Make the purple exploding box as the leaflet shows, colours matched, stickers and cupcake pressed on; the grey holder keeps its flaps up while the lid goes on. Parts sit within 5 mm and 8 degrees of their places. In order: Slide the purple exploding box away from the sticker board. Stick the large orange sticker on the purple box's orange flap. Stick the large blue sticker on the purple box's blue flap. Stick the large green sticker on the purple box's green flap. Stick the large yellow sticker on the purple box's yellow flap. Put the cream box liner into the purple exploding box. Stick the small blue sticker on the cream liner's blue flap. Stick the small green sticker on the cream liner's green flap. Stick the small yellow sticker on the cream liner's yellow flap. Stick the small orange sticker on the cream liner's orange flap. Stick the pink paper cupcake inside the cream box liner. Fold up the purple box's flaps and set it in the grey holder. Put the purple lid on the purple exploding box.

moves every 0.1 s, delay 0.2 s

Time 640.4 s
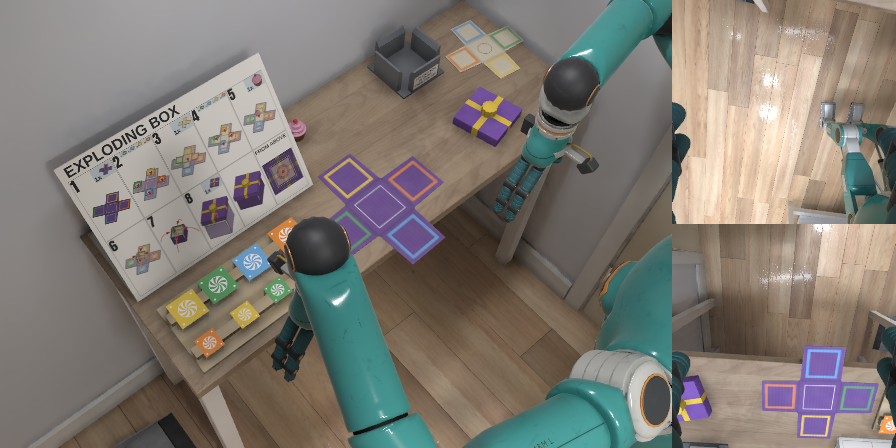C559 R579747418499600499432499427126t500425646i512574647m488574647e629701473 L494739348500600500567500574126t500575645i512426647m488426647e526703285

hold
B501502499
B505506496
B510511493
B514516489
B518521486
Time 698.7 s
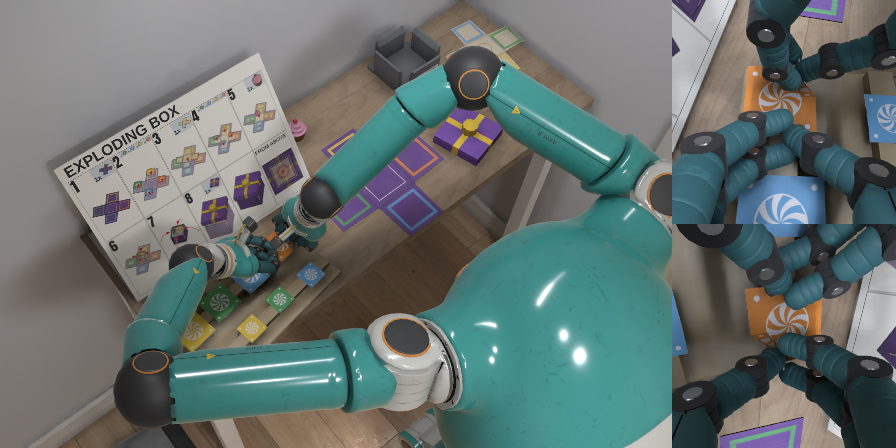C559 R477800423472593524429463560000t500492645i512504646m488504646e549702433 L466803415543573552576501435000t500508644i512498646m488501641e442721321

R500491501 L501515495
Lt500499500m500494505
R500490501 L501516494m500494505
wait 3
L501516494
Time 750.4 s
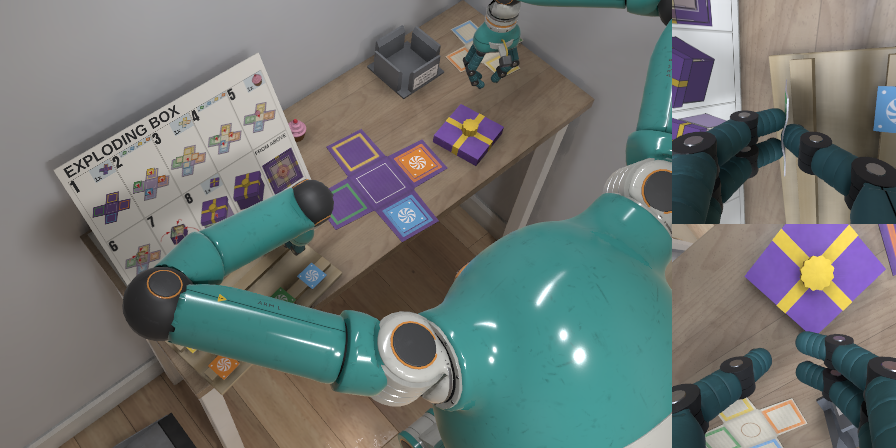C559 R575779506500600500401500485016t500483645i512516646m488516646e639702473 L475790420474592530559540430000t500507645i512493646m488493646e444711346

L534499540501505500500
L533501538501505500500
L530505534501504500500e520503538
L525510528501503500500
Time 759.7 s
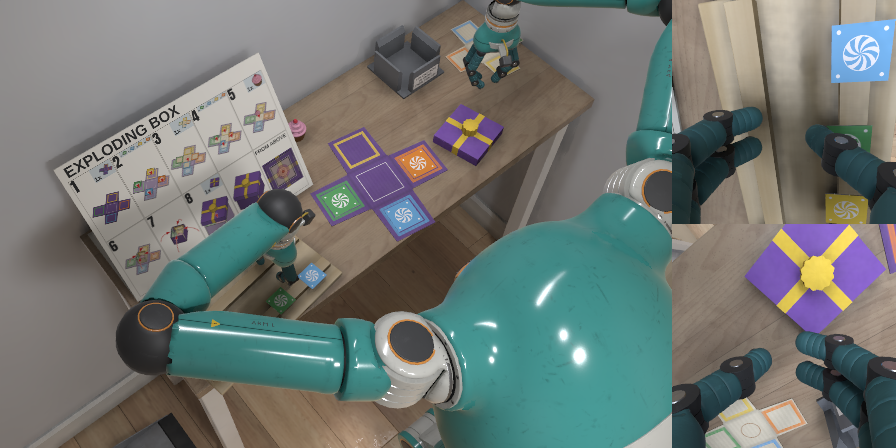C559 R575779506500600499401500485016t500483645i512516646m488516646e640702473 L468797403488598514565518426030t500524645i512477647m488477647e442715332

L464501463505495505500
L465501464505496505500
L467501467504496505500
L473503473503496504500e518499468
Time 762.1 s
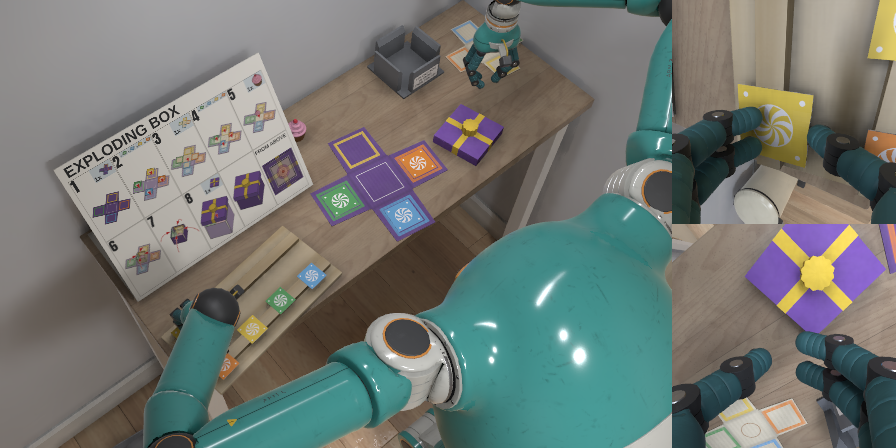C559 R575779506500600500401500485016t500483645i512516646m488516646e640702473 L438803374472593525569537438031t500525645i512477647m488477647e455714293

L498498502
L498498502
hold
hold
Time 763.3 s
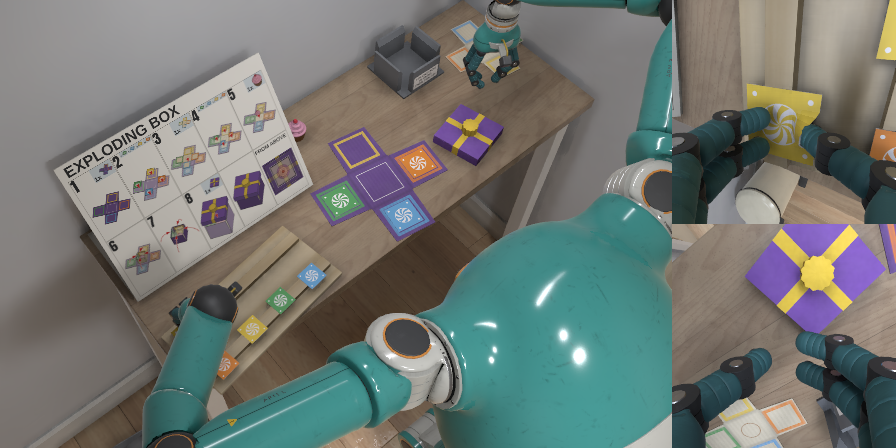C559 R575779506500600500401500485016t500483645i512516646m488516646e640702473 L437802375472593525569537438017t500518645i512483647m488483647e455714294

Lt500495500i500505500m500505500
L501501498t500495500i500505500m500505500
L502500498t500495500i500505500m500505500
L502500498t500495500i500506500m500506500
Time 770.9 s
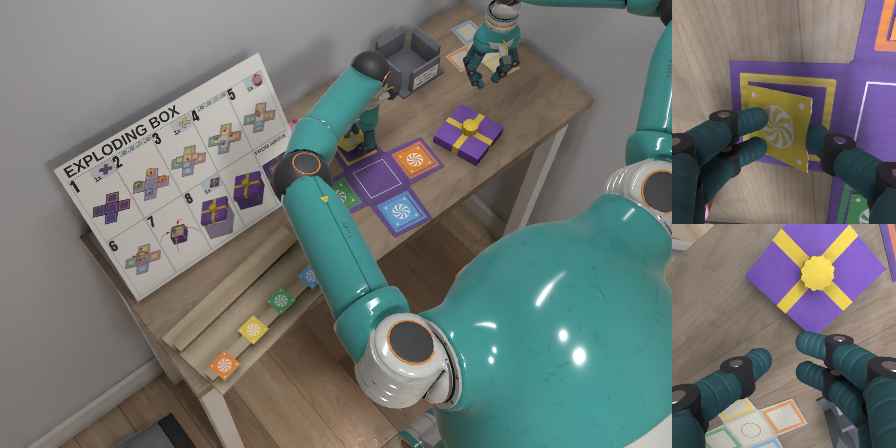C559 R575779506500600500401500485016t500483645i512516646m488516646e640702473 L509805485494599510550512414024t500522645i512481646m488481647e486734409

hold
L500500500500500500500
hold
Lt500499501
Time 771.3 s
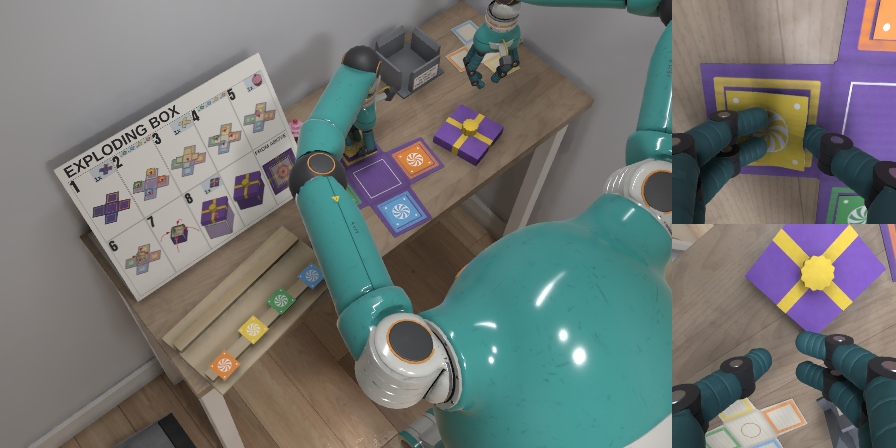C559 R575779506500600500401500485016t500483645i512516646m488516646e640702473 L509808483500600500550500413022t500520645i512481646m488481647e492738412

L500501501498501499500
L499503501497503498500
L499505501496502498500
L500505501496500498500t500501500
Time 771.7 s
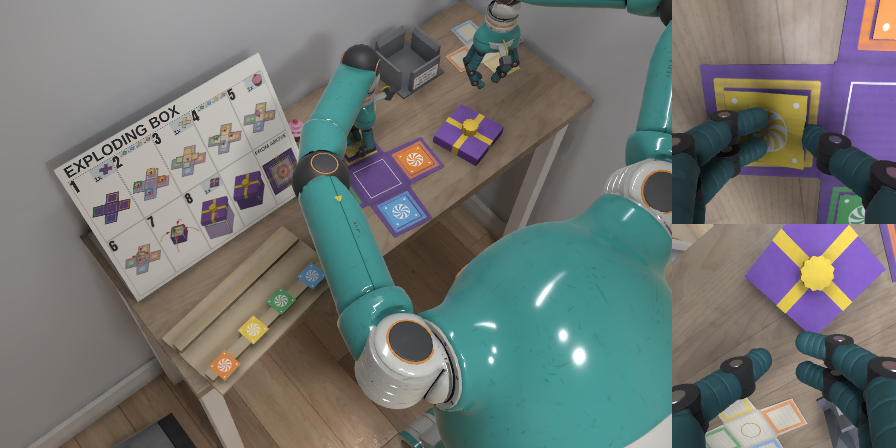C559 R575779506500600500401500485016t500483645i512516646m488516646e640702473 L509808484501600498549498413022t500520646i512481646m488481646e493738412

hold
Li500499501
Lt500501499m500499501
hold
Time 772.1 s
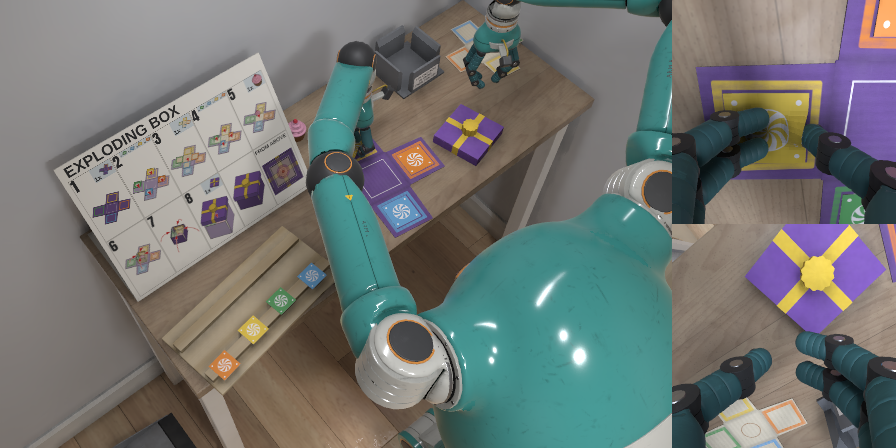C559 R575779506500600500401500485016t500483645i512516646m488516646e640702473 L509809484503600495548494413021t500520646i512482646m488482646e498740414

Lt500505500i500494502m500494502
L501503498t500511500i500488502m500488502
L502503496t500512500i500486502m500486502
L502504496t500507500i500485502m500486501
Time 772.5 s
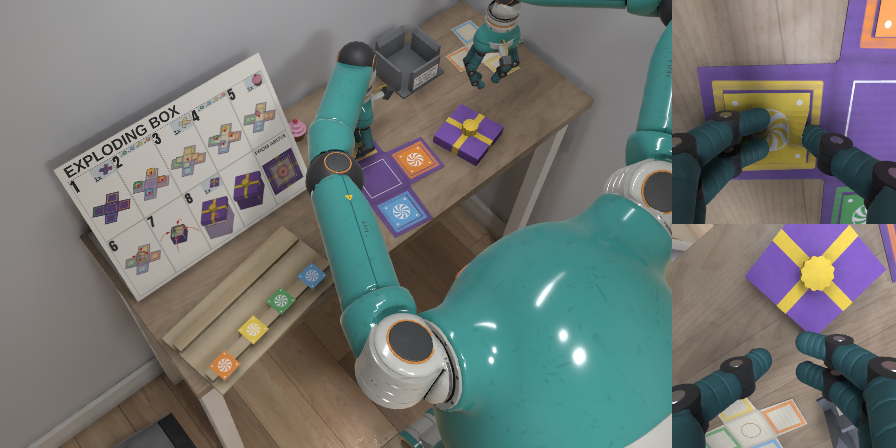C559 R575779506500600500401500485016t500483645i512516646m488516646e640702473 L509809484503600495548494413021t500521645i512482646m488482646e498740414

L501504497t500501500i500487501m500488501
L501504498t500498500i500489501m500490501
L500504498m500492501
L500501499
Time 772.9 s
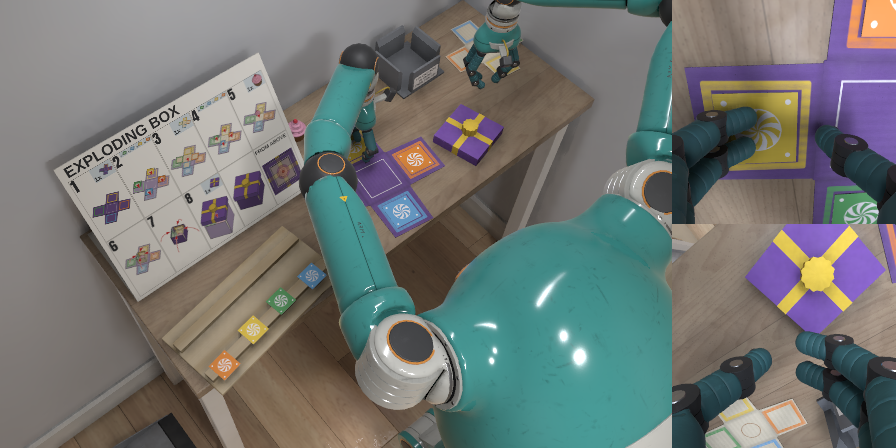C559 R575779506500600500401500485016t500483645i512516646m488516646e640702473 L510808482503600495548494412041t500530645i512473646m488472646e496739413

L499497500m500495501
L497497504498499499500i500496501m500497501
L496498509497498498500i500502500m500503500
L498500508497498498500i500506500m500506500
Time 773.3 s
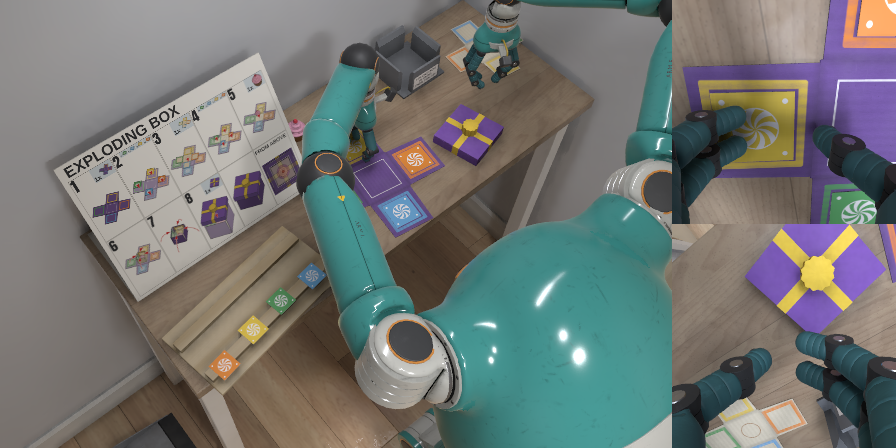C559 R575779506500600500401500485016t500483645i512516646m488516646e640703473 L510808482503600494548493413046t500529645i512466647m488466647e495739413

L499504504i500507499m500506499
L499506501e516504502
Li500504500m500503500
Li500503500
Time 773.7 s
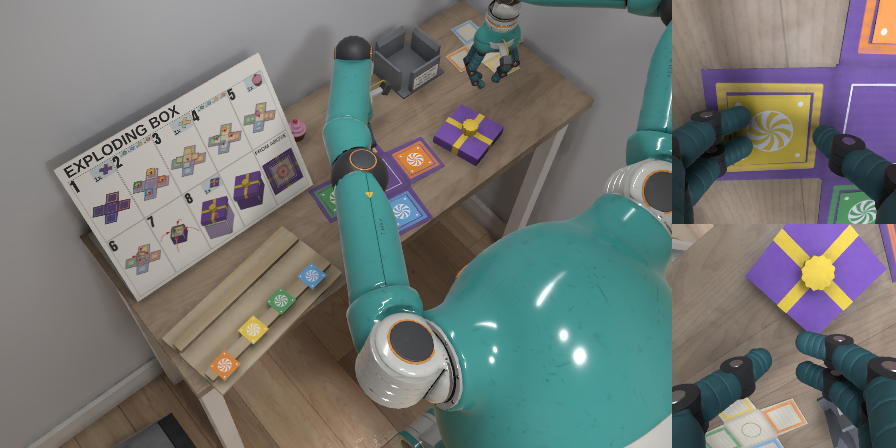C559 R575779506500600500401500485016t500483645i512516646m488516646e640702473 L509808485506599491550490414041t500529645i512471647m488471647e508741416

L500500499i500503500
L501497497i500503500
L503497492i500501500m500502500
L505499487i500499500m500501500
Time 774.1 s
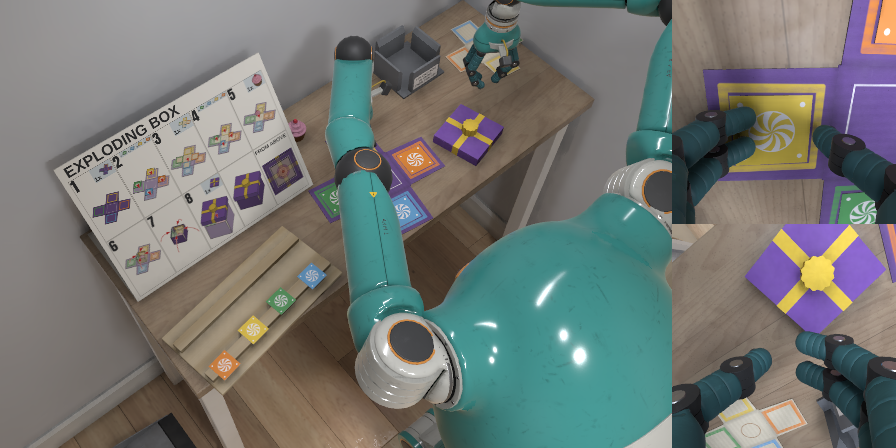C559 R575779506500600499401500485016t500483645i512516646m488516646e639702473 L509808485505599491550490414038t500529645i512474646m488473647e510741416

L507500485500499500500m500499500
L508500485m500499500
L507501486
L504504491
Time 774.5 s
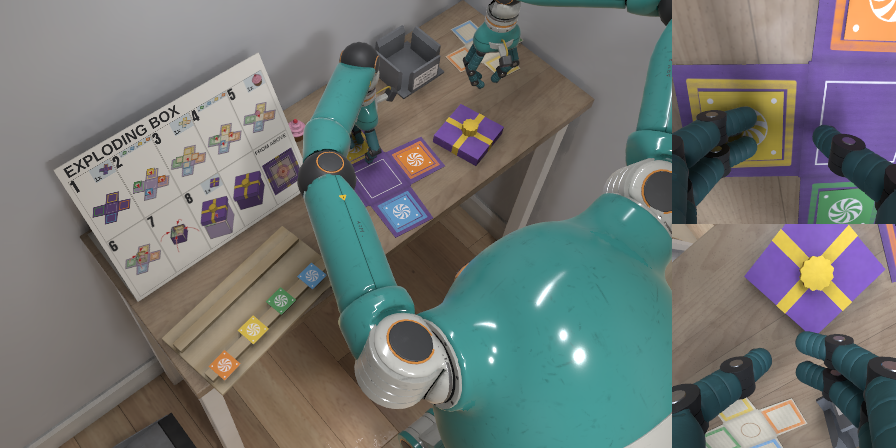C559 R575779506500600500401500485016t500483645i512516646m488516646e640702473 L512807480505600492550490414038t500529645i512473646m488473647e495738413

L502506497
L500505500
hold
L501501499i500499501
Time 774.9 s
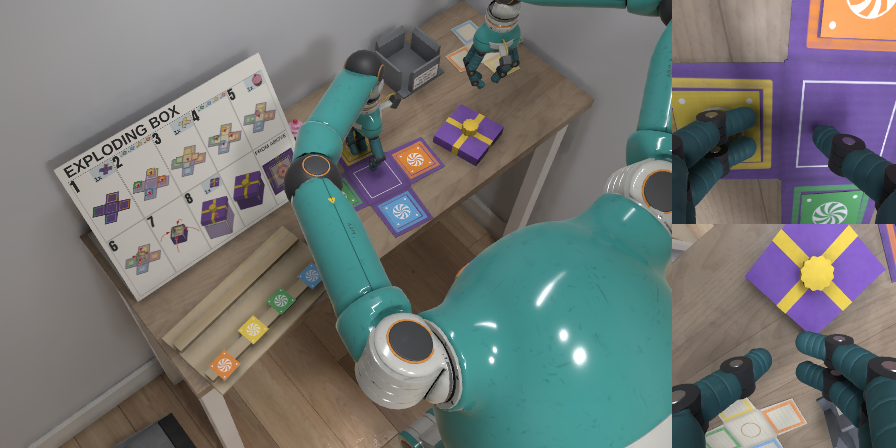C559 R575779506500600500401500485016t500483645i512516646m488516646e640702473 L514808477505600492551490414038t500529645i512474646m488474646e490738411

L501496499
L500487500
L500479500
L500485500
L500495500
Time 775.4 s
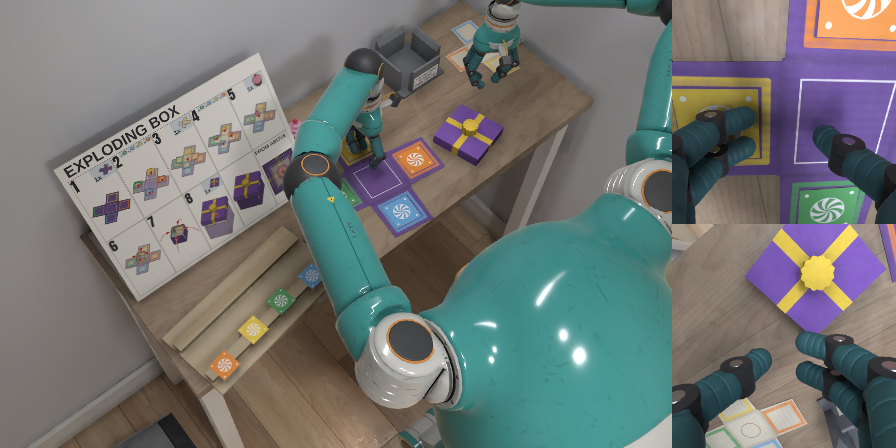C559 R575779506500600500401500485016t500483645i512516646m488516646e639702473 L514806476505599491551490414039t500529645i512473647m488473647e489737411

hold
hold
R497505495500498500500t500497500i500503500m500504500 L492491485500498501500t500503500i500497500m500497500
R495510490500495500500t500488500i500512500m500512500 L484483468501496501500t500504500i500496500m500496500
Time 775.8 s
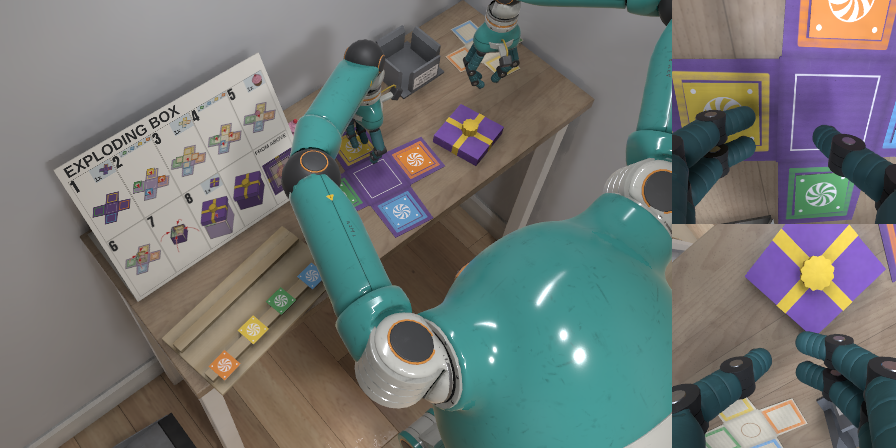C559 R575779506500600500401500485016t500483645i512516646m488516646e640702473 L514802476506599491551490414039t500529645i512473647m488473647e489734411

R493512487501495500500t500485500i500516500m500516500 L479486459502494501500
R493511487500495500500t500488500 L479494457501494501500
R494511488500495500500i500507500 L479497456501495501500
R495512488500495500500 L479497456501495501500
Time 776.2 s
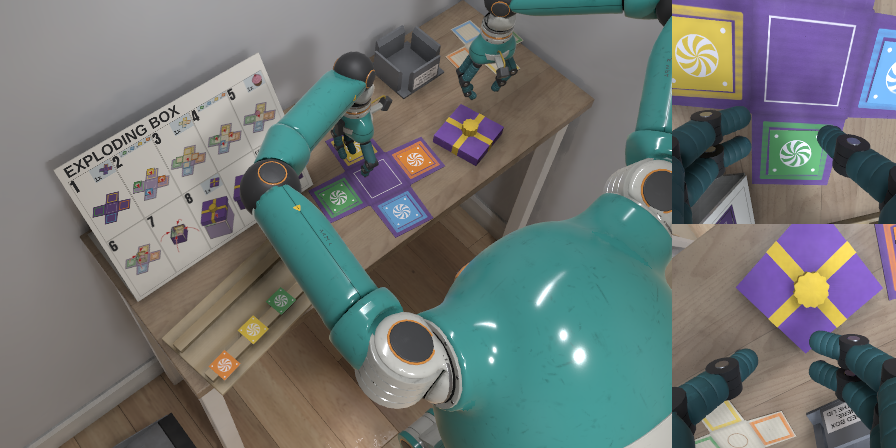C559 R573783502500600500402500479040t500471646i512528646m488527647e639703474 L507797463504600494556492418046t500532645i512469647m488469647e474730402

R494512488500495500500 L478497455500495501500
R494511488500495500500 L479497455500495500500
R494511488500495501500e494499501 L479496456501495500500
R495512489500496500500 L479494456501495501500
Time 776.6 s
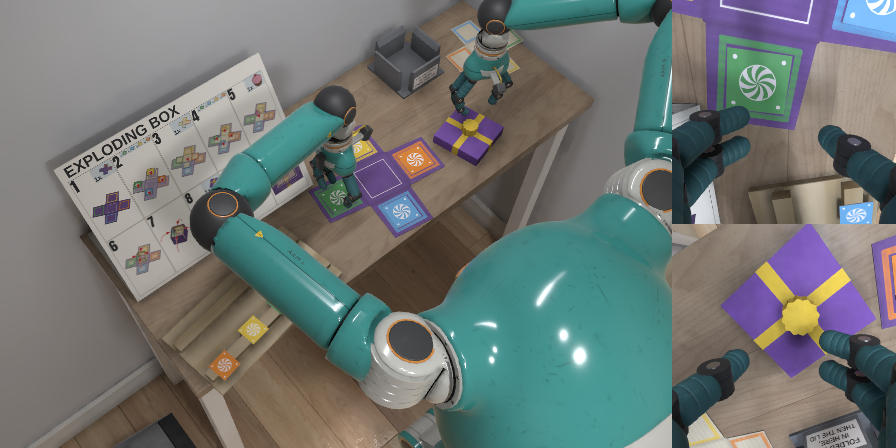C559 R570788497500600500404500471048t500467646i512532646m488532647e637704475 L498795443503600496562495422047t500532645i512469647m488469647e458727386

R496513493500497500500 L479493456500495501500
R498515497 L479493456500495501500
R500516499 L479493456500495501500e486489453
R501515500 L480493457500495501500e490488452
